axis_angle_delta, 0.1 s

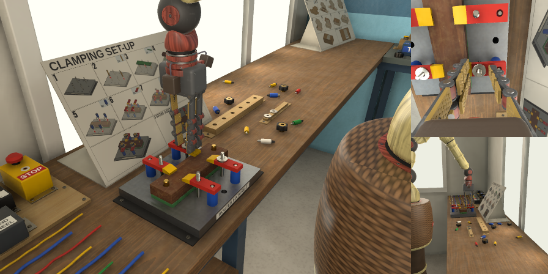R 484 169 88, 0 -1 -100, 99 10 0, 34. Base. Camera 7 630 460, 59 -65 -49, -75 -67 -1

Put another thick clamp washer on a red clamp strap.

position: 0.0 0.0 0.2; gripper: 3.4
base: 0.0 0.0 0.0
